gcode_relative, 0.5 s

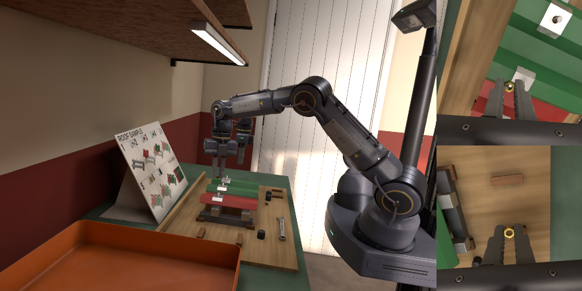R 517 -236 132, 0 0 -100, -3 -100 0, 12. L 575 0 131, 0 0 -100, -94 -33 0, 12. Base. Camera 428 1059 439, 14 -97 -19, -98 -16 9

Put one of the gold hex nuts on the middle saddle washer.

T1 G91 G1 X21.8 Y-19.2 Z2.7 A0.0 B0.0 C6.6 S0.0
T2 G91 G1 X-18.6 Y1.7 Z-7.4 A0.1 B0.1 C22.6 S0.0
